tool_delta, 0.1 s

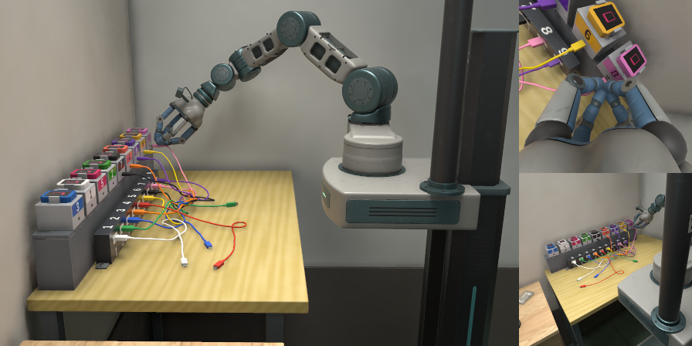R -293 341 1583, -71 67 -22, -24 6 97, 8, tips 0 -17 158, 8 0 157, 0 10 158, -9 0 157. Base. Camera 479, 0 27 96, 100 0 0

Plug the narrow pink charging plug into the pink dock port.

R502501502501500499492t500513494i485500491m500482490r517500491
